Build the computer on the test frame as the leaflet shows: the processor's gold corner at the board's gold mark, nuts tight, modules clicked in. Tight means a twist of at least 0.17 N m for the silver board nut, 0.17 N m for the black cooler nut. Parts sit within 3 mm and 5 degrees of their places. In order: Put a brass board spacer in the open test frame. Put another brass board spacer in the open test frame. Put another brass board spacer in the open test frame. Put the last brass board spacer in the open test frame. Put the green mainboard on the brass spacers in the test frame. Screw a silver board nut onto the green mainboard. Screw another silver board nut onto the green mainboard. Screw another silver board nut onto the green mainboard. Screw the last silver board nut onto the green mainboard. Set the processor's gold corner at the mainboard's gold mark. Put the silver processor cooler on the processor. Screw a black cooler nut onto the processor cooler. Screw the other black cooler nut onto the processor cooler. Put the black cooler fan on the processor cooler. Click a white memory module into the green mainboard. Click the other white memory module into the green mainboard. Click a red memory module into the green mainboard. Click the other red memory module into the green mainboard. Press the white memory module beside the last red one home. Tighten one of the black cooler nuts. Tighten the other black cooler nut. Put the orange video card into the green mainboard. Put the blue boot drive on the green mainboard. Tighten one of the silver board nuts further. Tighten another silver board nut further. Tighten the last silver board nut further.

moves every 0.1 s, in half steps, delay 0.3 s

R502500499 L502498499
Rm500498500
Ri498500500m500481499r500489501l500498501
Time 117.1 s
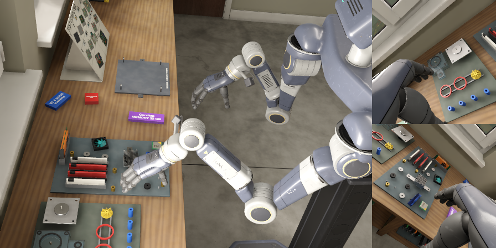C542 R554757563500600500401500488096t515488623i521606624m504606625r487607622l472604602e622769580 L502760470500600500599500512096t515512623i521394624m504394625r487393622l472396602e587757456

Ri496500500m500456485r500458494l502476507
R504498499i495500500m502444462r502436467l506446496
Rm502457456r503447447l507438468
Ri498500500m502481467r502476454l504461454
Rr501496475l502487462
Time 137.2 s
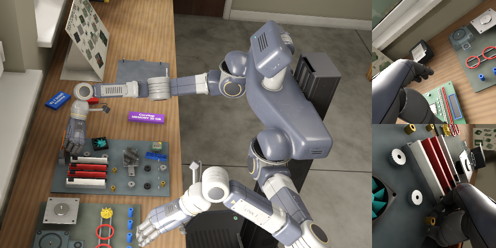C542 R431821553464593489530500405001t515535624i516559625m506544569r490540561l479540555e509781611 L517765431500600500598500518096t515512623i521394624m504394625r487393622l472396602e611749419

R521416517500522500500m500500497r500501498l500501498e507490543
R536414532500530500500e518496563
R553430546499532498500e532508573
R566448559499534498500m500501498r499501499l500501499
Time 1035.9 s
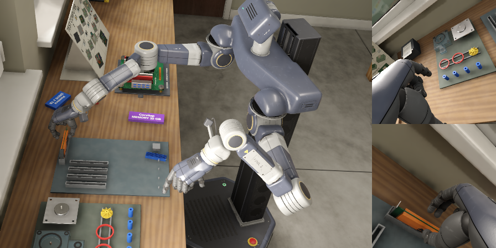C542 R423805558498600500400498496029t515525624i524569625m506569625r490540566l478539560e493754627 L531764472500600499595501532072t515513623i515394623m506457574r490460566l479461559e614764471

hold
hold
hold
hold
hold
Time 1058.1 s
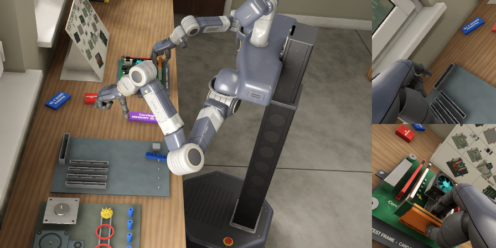C542 R506806691497600499400497496007t514534623i521557626m506557625r490543556l478541551e596768740 L467764552499600500595501468072t515513623i515394623m506457574r490460566l479461559e532764501

R506534498
R504538499
hold
R499502503500500500500
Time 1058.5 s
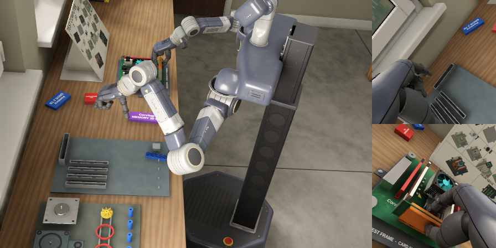C542 R507807691497600499400497497007t516534623i525556626m510556624r490543556l478541551e597769740 L468764552499600500595501468072t515513623i515394623m506457574r490460566l479461559e532764501

hold
hold
hold
hold
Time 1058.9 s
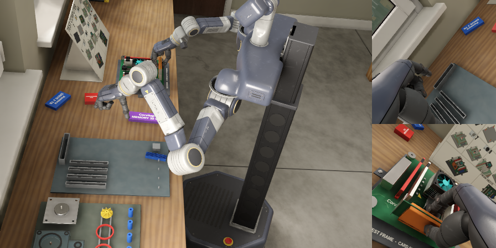C542 R506807691497600499400497497008t516533624i525555626m509556625r490543556l478541551e596769740 L467765552499600500595501468072t515513623i515394623m506457574r490460566l479461559e532764501

R501504502
hold
hold
hold
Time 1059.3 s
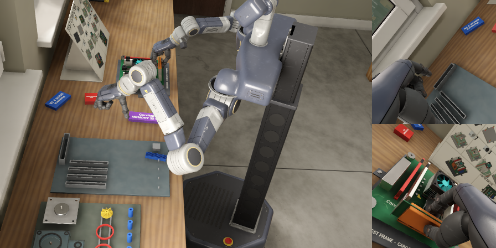C542 R506807691496600499400496497007t516533624i525556626m509556625r490543556l478541551e596769740 L467764552499600500595501468072t515513623i515394623m506457574r490460566l479461559e533764501

R501506502
hold
hold
hold
R501500502
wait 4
R503498501
hold
hold
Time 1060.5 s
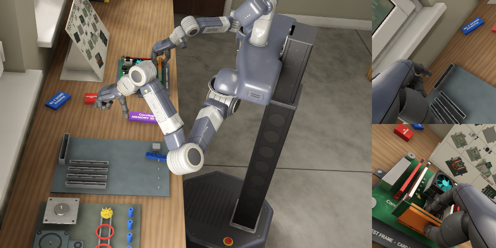C542 R506807691497600499400497497008t516533624i525556626m509556625r490543556l478541551e596769740 L467764552499600500595501468072t515513623i515394623m506457574r490460566l479461559e533764501

hold
R500500500t502524491i496488495m496488494
Rt500506499i499497499m499497499
Rt500499500i500501500m501501500
R501500502t500498500i501502500m501502500
Rt500497499i500504499m501504499
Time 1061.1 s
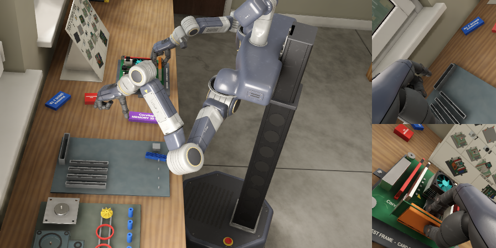C542 R506807691497600499400497497009t516532624i524556626m508556625r490543556l478541551e596769740 L467764552499600500595501468072t515513623i515394623m506457574r490460566l479461559e533764501

Rt500496500i500507500m501507500r500499501l500500501
Rt499490500i500512500m499511500r500498504
Rt499493500i499510500r500499503l501498505
Rt499498500m497505500r500499507l501499503
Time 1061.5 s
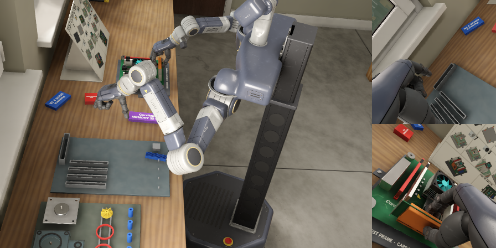C542 R506807691497600499400496497017t516529624i525560625m510561625r490543556l478541551e596769740 L467764552499600500595501468072t515513623i515394623m506457574r490460566l479461559e533764501

Ri499502500
Rl501498503
Rm499500500r500500502l501498503
Ri500499500r500500502
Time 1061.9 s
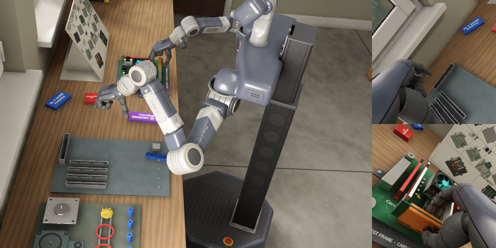C542 R506807691496600499400496497031t515523624i524570625m507569625r490541563l478540555e596769740 L467764552499600500595501468072t515513623i515394623m506457574r490460566l479461559e533764501

Rl500500502
hold
hold
Rl500501501
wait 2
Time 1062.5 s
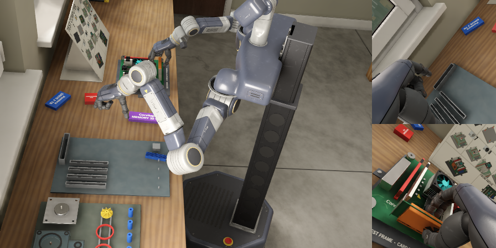C542 R506807691496600499400496497030t515524624i524569626m506569625r490541566l478539560e596769740 L467764552499600500595501468072t515513623i515394623m506457574r490460566l479461559e533764501

R506504501
R510506501
R513504501
R513500501
R510500501
R510500501
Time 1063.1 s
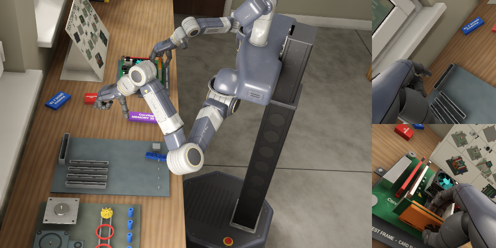C542 R508808691496600499400496497030t515524624i524569626m506569625r490541566l478539560e598770740 L467764552499600500595501468072t515513623i515394623m506457574r490460566l479461559e533764501

R512500499
R512500499
hold
hold
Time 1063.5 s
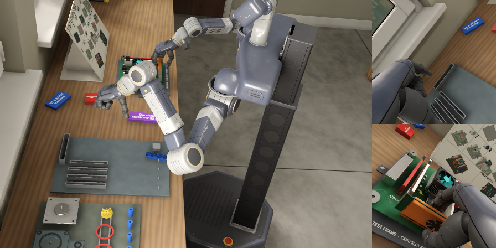C542 R510808691496600499400496497030t515524624i524569626m506570625r490541566l478539560e600770740 L467764552499600500595501468072t515513623i515394623m506457574r490460566l479461559e533764501

hold
Rm500499500
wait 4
Ri500499499
hold
Rm500498500
R503498501i500499500
hold
hold
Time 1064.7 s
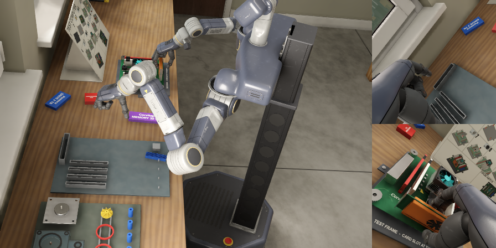C542 R510808691496600499400496497030t515524624i524570625m506570625r490541566l478539560e601770740 L467764552499600500595501468072t515513623i515394623m506457574r490460566l479461559e533764501

hold
R486500500
R473500499
R479498497m500501500
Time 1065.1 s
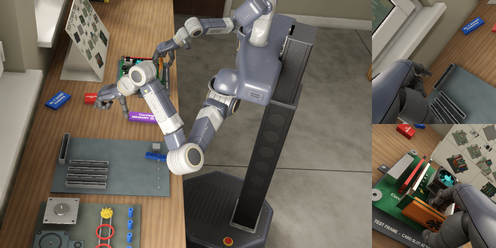C542 R510808692496600499400496497030t515524624i524569625m506569626r490541566l478539560e601770740 L467764552499600500595501468072t515513623i515394623m506457574r490460566l479461559e533764501

hold
hold
hold
R503500501
